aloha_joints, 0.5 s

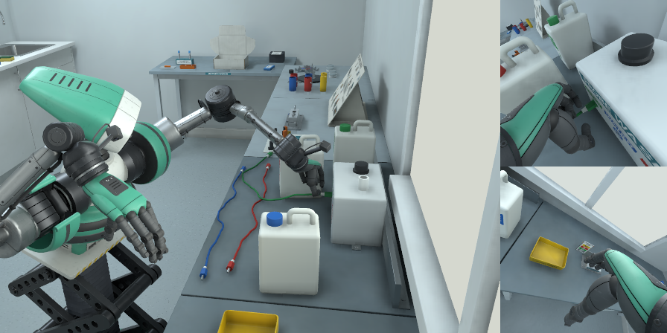R joints 138 73 -75 106 -89 100 -146, 478 -324 1131, 0 0 -100, 100 -1 0, 96, tips 15 -12 123, 21 106 124, 4 106 125, -13 107 122, -28 104 102. L joints -37 133 49 92 75 -90 139, 626 370 925, 33 2 -94, 7 -100 1, 19, tips 16 -24 106, 17 -73 108, 6 -44 71, -10 -41 62, -21 -39 57. Torso joints 137. Base. Camera 974 -883 1600, -39 82 -41, 91 41 -2
[-0.643, 2.327, 0.857, 1.607, 1.316, -1.575, 2.420, 0.20, 0.016, -0.024, 0.106, 0.017, -0.073, 0.108, 0.006, -0.044, 0.071, -0.010, -0.041, 0.062, -0.021, -0.039, 0.057, 2.405, 1.271, -1.317, 1.854, -1.549, 1.745, -2.555, 1.00, 0.015, -0.012, 0.123, 0.021, 0.106, 0.124, 0.004, 0.106, 0.125, -0.013, 0.107, 0.122, -0.028, 0.104, 0.102, 0.137, 0.000, 0.000, 0.000]

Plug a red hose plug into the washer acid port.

[-0.561, 2.320, 0.908, 1.895, 1.295, -1.487, 2.380, 0.19, 0.017, -0.023, 0.106, 0.017, -0.071, 0.108, 0.006, -0.043, 0.074, -0.010, -0.041, 0.066, -0.021, -0.039, 0.059, 2.405, 1.272, -1.318, 1.854, -1.549, 1.745, -2.555, 1.00, 0.015, -0.012, 0.123, 0.021, 0.106, 0.124, 0.004, 0.106, 0.125, -0.013, 0.107, 0.122, -0.028, 0.104, 0.102, 0.137, 0.000, 0.000, 0.000]
